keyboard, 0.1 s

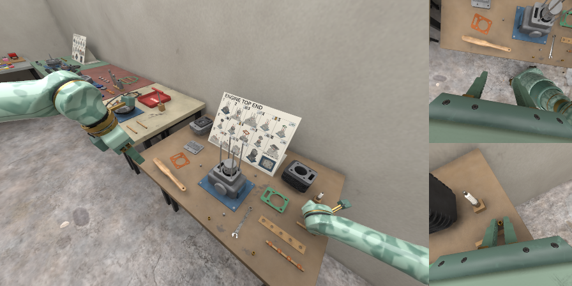R 417 623 282, 55 73 39, 57 1 -82, 14. L -238 339 335, 18 96 19, 72 0 -70, 55. Base. Head 0 41. Camera 641, 0 66 75, 100 0 0

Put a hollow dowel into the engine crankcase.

R> x14
